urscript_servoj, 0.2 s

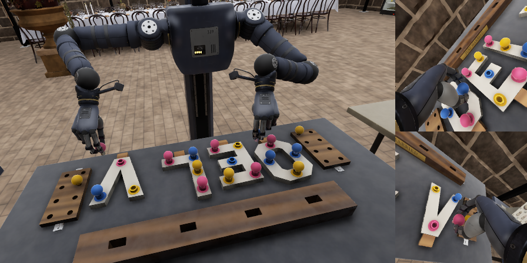R joints 41 94 -55 118 58 -47 48, 460 -448 123, 0 0 -100, 99 -16 0, 26, tips 15 26 124, 24 67 126, 6 68 125, -10 42 59, -21 41 54. L joints 52 32 -56 113 38 -84 42, 533 79 123, -1 0 -100, -94 34 1, 27, tips 15 -25 124, 24 -67 125, 6 -68 125, -10 -41 60, -21 -40 54. Torso joints 643. Base. Camera 1083 -210 553, -81 13 -57, 19 98 -6
servoj([0.7141, 1.6397, -0.9682, 2.0559, 1.0105, -0.8287, 0.8442]) # right
rq_move(185) # right
set_thumb([0.015, 0.026, 0.124]) # right
set_index([0.024, 0.067, 0.126]) # right
set_middle([0.006, 0.068, 0.125]) # right
set_ring([-0.010, 0.042, 0.059]) # right
set_little([-0.021, 0.041, 0.054]) # right
servoj([0.9095, 0.5612, -0.9712, 1.9651, 0.6652, -1.4746, 0.7401]) # left
rq_move(182) # left
set_thumb([0.015, -0.025, 0.124]) # left
set_index([0.024, -0.067, 0.125]) # left
set_middle([0.006, -0.068, 0.125]) # left
set_ring([-0.010, -0.041, 0.060]) # left
set_little([-0.021, -0.040, 0.054]) # left
set_torso([0.643])
set_base([0.000, 0.000, 0.0000])

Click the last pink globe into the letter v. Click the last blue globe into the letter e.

servoj([0.6946, 1.6145, -0.9836, 2.1518, 0.8828, -0.8823, 0.9977]) # right
rq_move(225) # right
set_thumb([0.016, 0.028, 0.124]) # right
set_index([0.023, 0.064, 0.125]) # right
set_middle([0.006, 0.067, 0.125]) # right
set_ring([-0.010, 0.041, 0.061]) # right
set_little([-0.021, 0.040, 0.056]) # right
servoj([0.9393, 0.4110, -1.0221, 1.8845, 0.5799, -1.5113, 0.7932]) # left
rq_move(224) # left
set_thumb([0.015, -0.035, 0.122]) # left
set_index([0.024, -0.063, 0.124]) # left
set_middle([0.006, -0.064, 0.124]) # left
set_little([-0.021, -0.040, 0.055]) # left
set_base([0.000, 0.000, 0.0003])
